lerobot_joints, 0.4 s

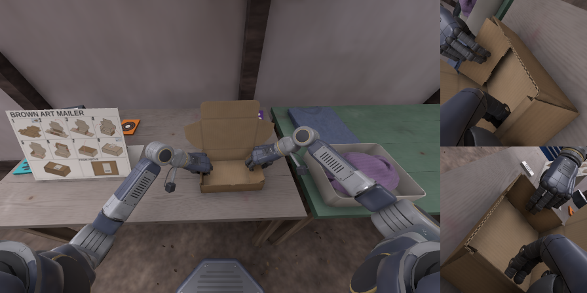R joints 54 60 -82 83 94 -70 -76, 496 -157 57, 18 6 -98, -6 100 5, 26, tips 15 26 123, 23 66 124, 6 68 124, -10 40 63, -21 40 57. L joints 45 36 -68 97 56 -73 -61, 482 77 43, 32 2 -95, -7 100 0, 6, tips 14 -35 124, 23 -56 124, 7 -56 124, -10 -43 54, -22 -42 51. Torso joints 563. Base. Head 0 48. Camera 111 -1 623, 67 0 -74, 0 -100 0
{"right_j1.pos": 53.6, "right_j2.pos": 59.8, "right_j3.pos": -81.9, "right_j4.pos": 82.9, "right_j5.pos": 93.7, "right_j6.pos": -69.9, "right_j7.pos": -76.0, "right_grip.pos": 27, "right_thumb_x.pos": 14.5, "right_thumb_y.pos": 26.2, "right_thumb_z.pos": 123.5, "right_index_x.pos": 23.1, "right_index_y.pos": 65.8, "right_index_z.pos": 124.5, "right_middle_x.pos": 6.4, "right_middle_y.pos": 68.1, "right_middle_z.pos": 124.4, "right_ring_x.pos": -9.8, "right_ring_y.pos": 40.4, "right_ring_z.pos": 63.4, "right_little_x.pos": -21.1, "right_little_y.pos": 39.9, "right_little_z.pos": 57.3, "left_j1.pos": 44.7, "left_j2.pos": 35.9, "left_j3.pos": -68.3, "left_j4.pos": 96.6, "left_j5.pos": 56.3, "left_j6.pos": -72.8, "left_j7.pos": -60.8, "left_grip.pos": 6, "left_thumb_x.pos": 14.5, "left_thumb_y.pos": -35.4, "left_thumb_z.pos": 124.1, "left_index_x.pos": 22.7, "left_index_y.pos": -55.9, "left_index_z.pos": 124.5, "left_middle_x.pos": 6.5, "left_middle_y.pos": -56.0, "left_middle_z.pos": 123.9, "left_ring_x.pos": -9.9, "left_ring_y.pos": -43.4, "left_ring_z.pos": 54.2, "left_little_x.pos": -22.3, "left_little_y.pos": -42.2, "left_little_z.pos": 51.2, "t1.pos": 563.1, "forward.pos": 0.0, "left.pos": 0.0, "turn_left.pos": 0.0, "pan.pos": 0.0, "tilt.pos": 48.0}

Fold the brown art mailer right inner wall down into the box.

{"right_j1.pos": 55.2, "right_j2.pos": 60.1, "right_j3.pos": -87.0, "right_j4.pos": 90.4, "right_j5.pos": 81.0, "right_j6.pos": -64.1, "right_j7.pos": -68.6, "right_grip.pos": 8, "right_thumb_x.pos": 15.5, "right_thumb_y.pos": 35.7, "right_thumb_z.pos": 121.5, "right_index_x.pos": 23.2, "right_index_y.pos": 62.5, "right_index_z.pos": 123.7, "right_middle_x.pos": 6.4, "right_middle_y.pos": 64.5, "right_middle_z.pos": 123.4, "right_ring_x.pos": -9.8, "right_ring_y.pos": 41.4, "right_ring_z.pos": 61.3, "right_little_x.pos": -21.1, "right_little_y.pos": 39.9, "right_little_z.pos": 56.3, "left_j1.pos": 44.5, "left_j2.pos": 36.0, "left_j3.pos": -68.2, "left_j4.pos": 96.0, "left_j5.pos": 56.7, "left_j6.pos": -72.9, "left_j7.pos": -60.7, "left_grip.pos": 0, "left_thumb_x.pos": 18.3, "left_thumb_y.pos": -46.3, "left_thumb_z.pos": 121.0, "left_index_x.pos": 23.1, "left_index_y.pos": -53.8, "left_index_z.pos": 123.1, "left_middle_x.pos": 6.3, "left_middle_y.pos": -53.2, "left_middle_z.pos": 122.7, "left_ring_x.pos": -9.9, "left_ring_y.pos": -42.7, "left_ring_z.pos": 55.4, "left_little_x.pos": -21.9, "left_little_y.pos": -42.3, "left_little_z.pos": 51.1, "t1.pos": 561.9, "forward.pos": 0.0, "left.pos": 0.1, "turn_left.pos": 0.0, "pan.pos": -0.1, "tilt.pos": 48.0}
